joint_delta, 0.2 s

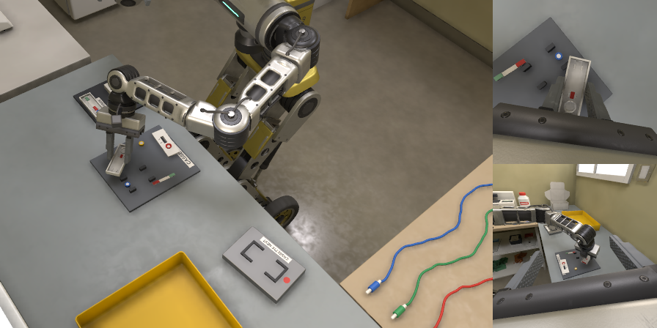R joints 42 40 0 131 -79 73 -22, 365 -111 329, 31 93 -19, 92 -25 28, 110. L joints 81 22 -83 88 -124 100 104, 538 123 55, 33 30 -89, 66 -75 0, 35. Torso joints 320. Base. Camera 830 944 1141, -41 -45 -79, -81 59 8

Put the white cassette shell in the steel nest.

R501500499500499500501500 L516601513603521480410497 B500500500
